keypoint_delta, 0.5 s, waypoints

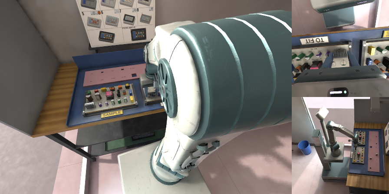R 30 456 395, -1 100 -1, -97 -1 -22, 46. Base. Head -18 51. Camera 1320, 0 78 63, 100 0 0

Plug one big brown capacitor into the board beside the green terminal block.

R500481501495500499504500501 B500500500 E501500
